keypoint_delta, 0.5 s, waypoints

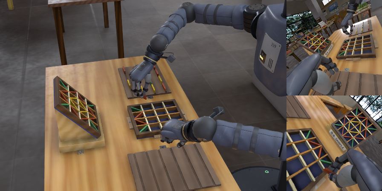R -34 861 1408, -1 100 -1, -79 -2 -61, 1, tips 15 37 124, 24 52 126, 7 53 126, -10 42 57, -22 41 51. L 79 836 1057, -6 94 33, 72 27 -64, 24, tips 15 -27 124, 24 -66 125, 6 -66 126, -10 -40 66, -21 -39 60. Base. Camera 929, -2 53 85, 100 3 0

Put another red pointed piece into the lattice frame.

R542500365494501498507500498t502516494i498491496m498491495r500500500l501499500 L500500500497499503503501497t500499500i500500500m500500500r500500500l500500500 B500500500
